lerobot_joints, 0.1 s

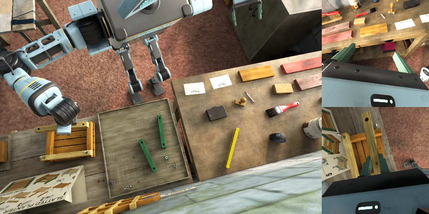R joints 145 83 -105 116 -102 115 137, 387 -523 152, -15 -41 -90, -94 33 0, 21. L joints -6 29 91 137 98 -88 133, 255 520 183, 81 -11 -58, -39 -84 -39, 110. Torso joints 313. Base. Camera 730 -250 964, -28 17 -94, 44 90 3
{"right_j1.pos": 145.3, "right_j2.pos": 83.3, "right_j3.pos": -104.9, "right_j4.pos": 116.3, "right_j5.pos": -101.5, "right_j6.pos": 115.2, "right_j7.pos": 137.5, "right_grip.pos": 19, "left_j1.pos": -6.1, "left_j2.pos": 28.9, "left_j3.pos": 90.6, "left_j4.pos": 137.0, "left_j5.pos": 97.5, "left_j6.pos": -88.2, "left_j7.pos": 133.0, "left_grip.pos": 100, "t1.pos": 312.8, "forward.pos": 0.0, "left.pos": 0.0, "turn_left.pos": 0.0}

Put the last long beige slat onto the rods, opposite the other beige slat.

{"right_j1.pos": 145.3, "right_j2.pos": 83.9, "right_j3.pos": -104.7, "right_j4.pos": 117.1, "right_j5.pos": -101.6, "right_j6.pos": 115.5, "right_j7.pos": 137.6, "right_grip.pos": 0, "left_j1.pos": -6.1, "left_j2.pos": 28.9, "left_j3.pos": 90.7, "left_j4.pos": 137.0, "left_j5.pos": 97.5, "left_j6.pos": -88.2, "left_j7.pos": 133.0, "left_grip.pos": 100, "t1.pos": 312.8, "forward.pos": -0.2, "left.pos": -0.1, "turn_left.pos": 0.0}
